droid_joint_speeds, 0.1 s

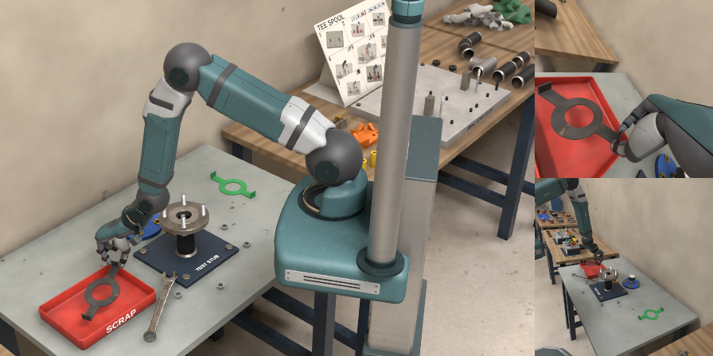R joints 6 58 111 -26 -1, 585 -41 99, 0 -1 -100, 100 -9 0, 7, tips 15 31 124, 16 62 125, 7 44 63. Torso joints 816. Base. Camera -112 1333 1333, 19 -81 -55, -97 -23 0

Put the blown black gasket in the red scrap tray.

[0.01, 0.41, -0.26, -0.15, 0.00, 1.00, 0.000, 0.000, 0.000, 0.000, 0.000, 0.000, 0.000, 0.000, 0.000, 0.001, 0.000, 0.000, 0.00]
